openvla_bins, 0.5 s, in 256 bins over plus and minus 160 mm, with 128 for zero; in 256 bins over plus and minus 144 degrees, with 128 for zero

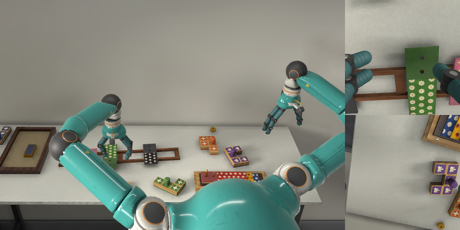R 425 40 1461, -3 82 57, -94 17 -30, 126, tips 0 -75 146, 12 74 147, -12 74 147. L -221 154 1500, 0 83 56, -100 -1 1, 69, tips 0 44 146, 12 -42 147, -12 -43 147. Base. Camera 1063, 2 -82 -57

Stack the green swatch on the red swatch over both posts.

128 128 128 128 128 128 255 128 128 128 128 128 128 128 128 128 106 132 135 128 124 124 141 128 128 128 128 128 128 128 128 128 128 128 128
